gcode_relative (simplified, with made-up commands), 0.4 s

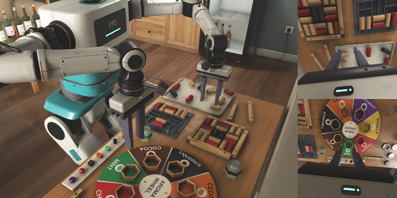R 400 -300 167, 0 0 -100, -17 -99 0, 40. L 510 156 62, -1 -1 -100, -100 5 1, 52. Base. Camera 688 -773 668, -38 75 -55, 89 45 -1

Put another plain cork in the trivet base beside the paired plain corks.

T2 G91 G1 X22.8 Y29.2 Z-6.7 A0.1 B-0.2 C0.6 S51.9
